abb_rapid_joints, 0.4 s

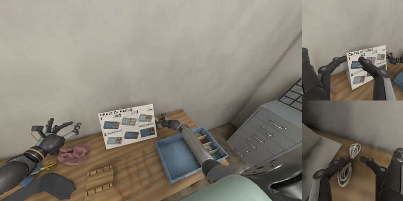R joints 12 18 0 69 -28 -23 95, 691 -309 43, 76 21 -61, 36 -92 14, 35, tips 0 -27 145, 23 101 131, 0 25 147, -23 101 131. L joints -11 38 16 132 -41 -18 146, 556 237 398, 85 -48 -21, -49 -87 0, 28, tips 0 24 145, 23 -103 129, 0 -22 147, -23 -102 129. Torso joints 879. Base. Camera 135 -28 816, 72 -26 -64, -33 -94 0
T_ROB_R: MoveAbsJ [12.1,18.1,0.0,68.7,-27.8,-22.7,94.7], vmax, fine, tool0;
T_ROB_R: g_MoveTo 35.1;
T_ROB_R: Set_thumb [0.0,-27.4,144.8];
T_ROB_R: Set_index [23.0,100.9,130.7];
T_ROB_R: Set_middle [0.0,25.4,146.7];
T_ROB_R: Set_ring [-23.0,101.0,130.7];
T_ROB_L: MoveAbsJ [-10.6,37.7,15.8,132.4,-41.2,-17.8,146.2], vmax, fine, tool0;
T_ROB_L: g_MoveTo 27.7;
T_ROB_L: Set_thumb [0.0,23.8,145.1];
T_ROB_L: Set_index [23.0,-102.8,128.6];
T_ROB_L: Set_middle [0.0,-21.6,146.6];
T_ROB_L: Set_ring [-23.0,-102.2,129.4];
Set_torso [878.8];
Set_base [0.0,0.0,0.0];

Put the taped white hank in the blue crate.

T_ROB_R: MoveAbsJ [13.8,17.0,-1.2,62.2,-25.3,-18.7,91.5], vmax, fine, tool0;
T_ROB_R: g_MoveTo 36.7;
T_ROB_R: Set_thumb [0.0,-27.5,145.0];
T_ROB_R: Set_index [23.0,102.5,129.2];
T_ROB_R: Set_middle [0.0,25.6,146.8];
T_ROB_R: Set_ring [-23.0,102.6,129.2];
T_ROB_L: MoveAbsJ [-10.6,37.7,15.7,132.4,-41.2,-17.7,146.1], vmax, fine, tool0;
T_ROB_L: Set_thumb [0.0,24.2,145.1];
T_ROB_L: Set_index [23.0,-102.9,128.6];
T_ROB_L: Set_middle [0.0,-21.5,146.6];
T_ROB_L: Set_ring [-23.0,-102.3,129.3];
Set_base [-0.1,-0.2,0.0];
